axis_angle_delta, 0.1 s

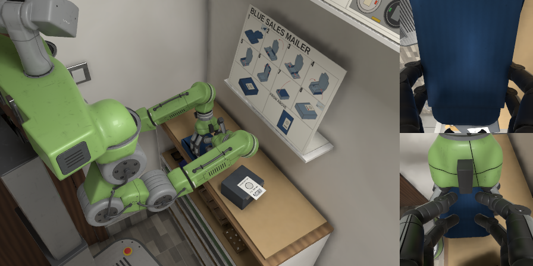R 509 -113 1027, 20 72 -67, 96 -27 0, 23, tips 19 -19 147, 18 20 147, -18 20 146, -18 -19 147. L 517 -82 949, -7 -23 -97, 96 -28 -1, 97, tips 19 57 148, 18 -56 148, -18 -54 148, -18 53 149. Base. Camera -164 -756 2050, 47 50 -73, 73 -69 0

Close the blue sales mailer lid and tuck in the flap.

right position: -0.1 -0.3 -0.4; rotation: -0.63 0.78 0.00 0.5; gripper: 2.3; thumb: 0.1 -0.1 -0.1; index: 0.0 0.1 0.1; middle: 0.0 0.0 0.0; ring: 0.0 0.0 0.0
left position: 0.0 0.0 0.0; rotation: -0.81 -0.58 -0.02 0.4; gripper: 8.3; thumb: 0.0 -1.3 0.1; index: 0.0 2.2 0.2; middle: 0.0 1.7 0.2; ring: 0.0 -1.6 0.2
base: 0.0 0.0 0.0
